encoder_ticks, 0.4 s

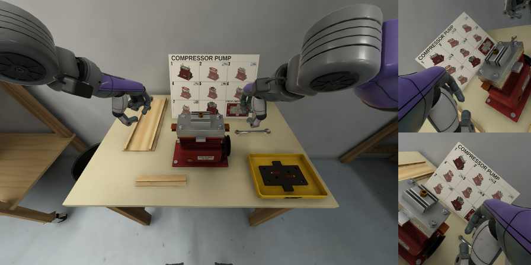R joints 136 57 -95 134 68 -78 72, 457 -134 226, 0 0 -100, 99 15 0, 9, tips 17 30 106, 17 65 108, 7 44 74, -10 40 66. L joints 149 66 -108 131 80 -59 42, 456 161 233, 1 -1 -100, -88 47 -1, 9, tips 18 -30 107, 18 -64 108, 7 -44 74, -10 -40 66. Torso joints 380. Base. Head 0 48. Camera 180 0 477, 67 0 -74, 0 -100 0
3597,2693,972,3572,2816,1165,2869,9,17,30,106,17,65,108,7,44,74,-10,40,66,3739,2803,815,3537,2958,1378,2521,9,18,-30,107,18,-64,108,7,-44,74,-10,-40,66,380,0,0,2048,2047,2593

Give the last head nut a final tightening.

3585,2837,994,3539,2956,1314,2481,9,17,30,106,17,65,108,7,44,74,-10,40,66,3720,2648,826,3525,2839,1254,2892,9,18,-29,107,17,-64,108,7,-44,74,-10,-40,66,379,0,0,2048,2047,2593
